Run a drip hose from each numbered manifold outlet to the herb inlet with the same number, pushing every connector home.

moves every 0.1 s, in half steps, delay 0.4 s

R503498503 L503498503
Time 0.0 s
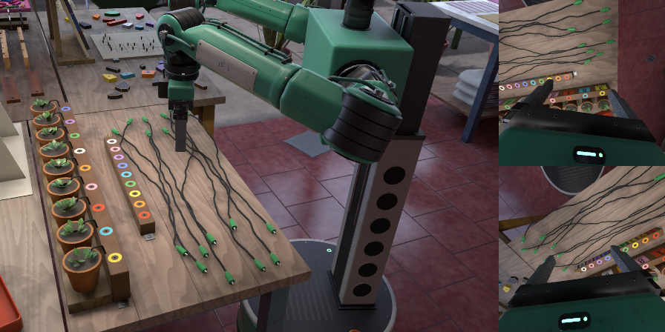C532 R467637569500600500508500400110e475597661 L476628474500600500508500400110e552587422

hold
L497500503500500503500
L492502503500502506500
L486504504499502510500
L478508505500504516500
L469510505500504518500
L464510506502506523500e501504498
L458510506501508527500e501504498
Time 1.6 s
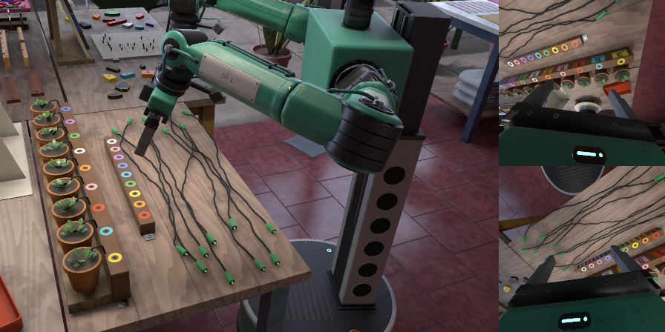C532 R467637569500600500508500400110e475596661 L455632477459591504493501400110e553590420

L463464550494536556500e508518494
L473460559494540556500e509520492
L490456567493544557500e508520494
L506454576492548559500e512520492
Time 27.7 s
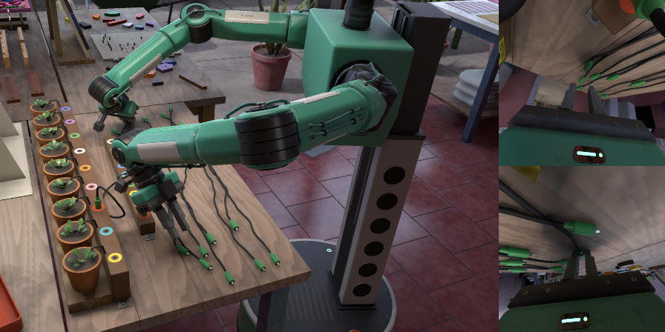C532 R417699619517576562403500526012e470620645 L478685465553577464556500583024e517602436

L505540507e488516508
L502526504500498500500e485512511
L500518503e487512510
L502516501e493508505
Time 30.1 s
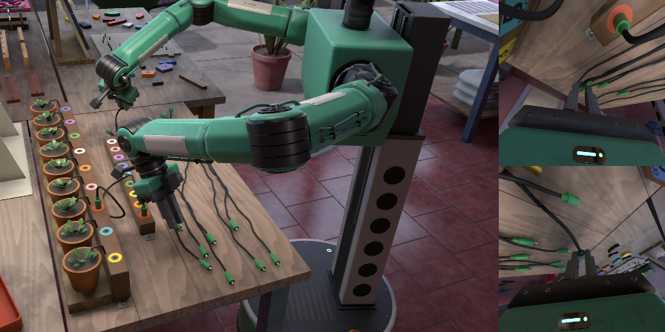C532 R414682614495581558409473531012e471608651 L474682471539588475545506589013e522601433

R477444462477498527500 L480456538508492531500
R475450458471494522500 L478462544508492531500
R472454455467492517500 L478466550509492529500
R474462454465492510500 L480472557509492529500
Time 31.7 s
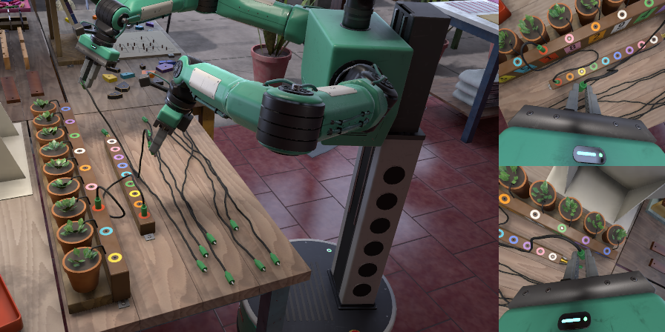C532 R395651579461589477416476548012e474602665 L456659511456590498513509599013e526592432

R506542487464486498500 L491556516507492529500e472550511
R508544488467486498500 L491554513508494528500e478554507
R508544488469488500500 L492550509506494524500
R507538492479492500500 L498538506503496515500
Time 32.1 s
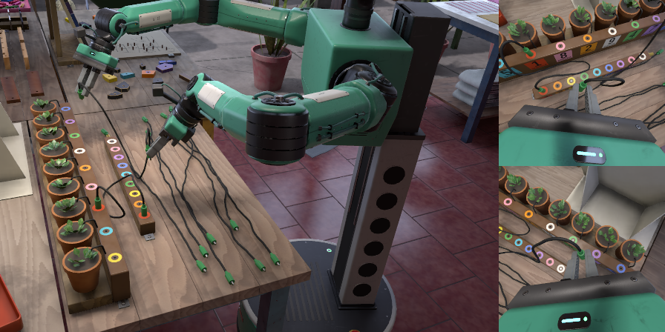C532 R394656574467580451410489543012e475614670 L452668517438578500506505600013e521598434

R505532497489496501500 L502528504502498507500
R504516498 L502514501
hold
hold
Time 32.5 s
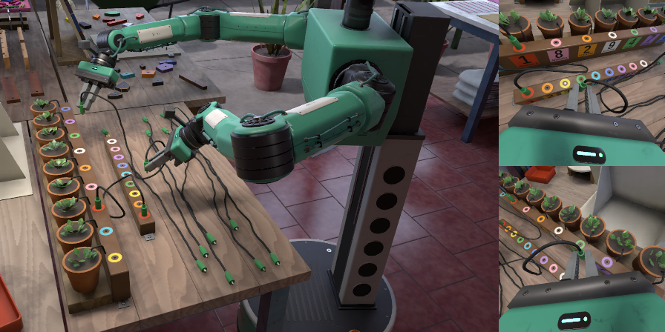C532 R395666571473566430407499536012e477630674 L450679519425566500500501600013e517609436

hold
hold
hold
R503498500
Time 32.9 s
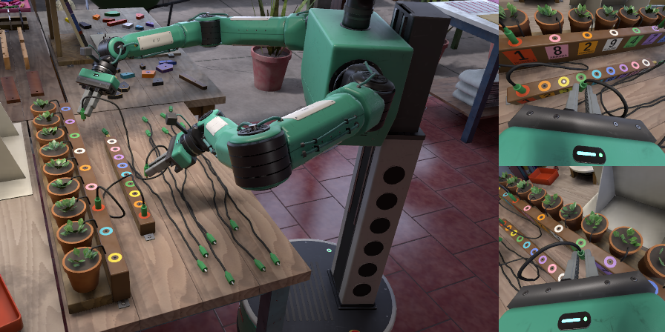C532 R395669571473564428406500535012e478635675 L450682520424564500500500600013e516613436

hold
R503498500 L501498498
R503498500
hold
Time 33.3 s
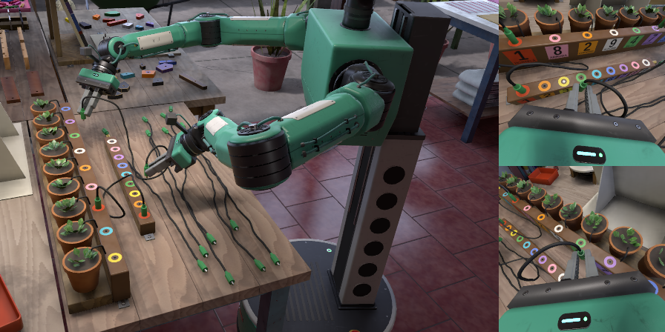C532 R395669571473564428406500535012e478634675 L450682520424565500500500600013e516613436

hold
hold
R501498498 L499500502
R496502483 L486504501
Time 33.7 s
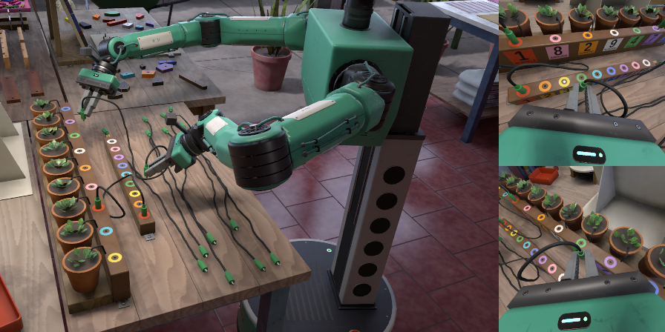C532 R395670571473564428406500535012e478634674 L450682519424565500500500600013e516613436

R490508465501500498500 L470510498
R486514451 L459514496500500503500e487502510
R485516450503500500500 L457516498
R492518464 L470516501
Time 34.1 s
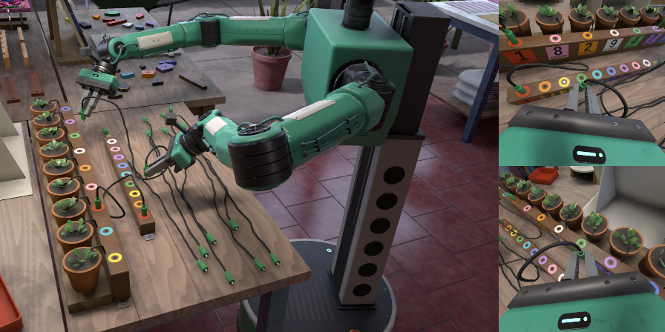C532 R395670570473564428406500535012e478635674 L450682519424565500500500600013e516613436

R497518482 L485516503
R502520491 L495516503
R502518494 L495518503
R503522497501500498500 L499524502500500497500
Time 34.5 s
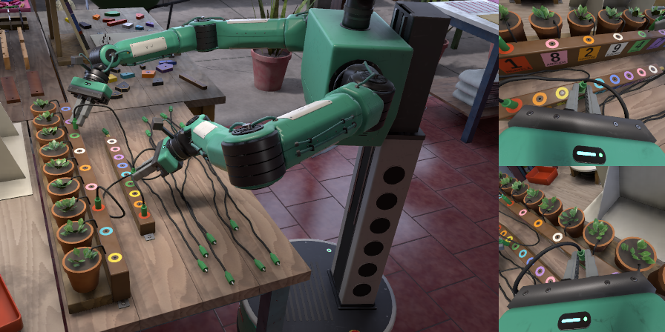C532 R391673560474566429406500534012e475635664 L441686519423564500500500600013e513614438

R503530500504500495500 L500530503501502493500
R503532500 L502532501
R501530498504498495500
hold
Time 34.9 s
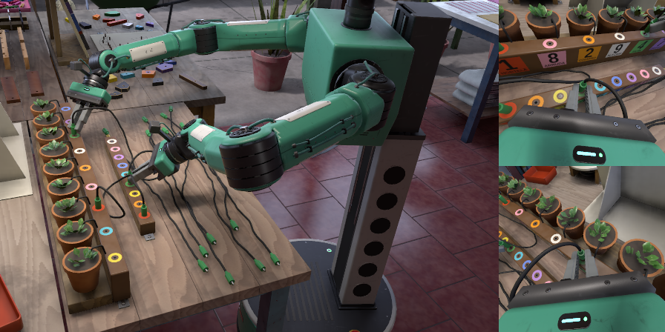C532 R391675558473565429406499535012e474637661 L439688519422562499499501600013e512616439

hold
L500516503502502491500
Re498506490 L500502503502502494500e499488502
L503498505
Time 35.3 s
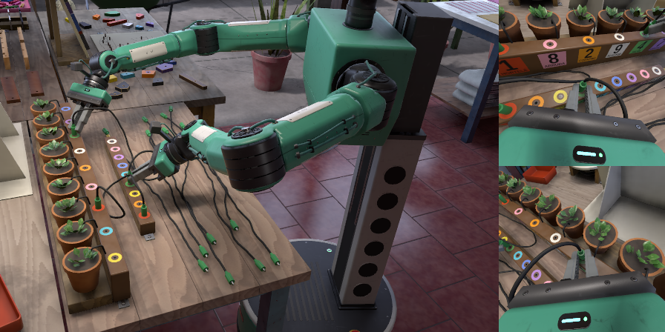C532 R391676559473565429406499535012e474638660 L439688519421561499500501600013e512617439

L505498507
L505502504
L503508503
L502516501
